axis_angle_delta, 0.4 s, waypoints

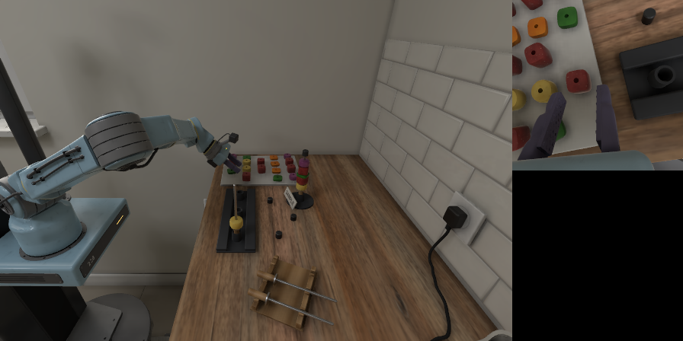R 603 197 71, 74 -4 -67, -5 -100 0, 36. Camera 669 -560 503, 0 87 -50, 100 0 1

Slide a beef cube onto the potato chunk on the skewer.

position: 0.1 1.3 -0.1; rotation: 0.68 -0.70 0.19 0.7
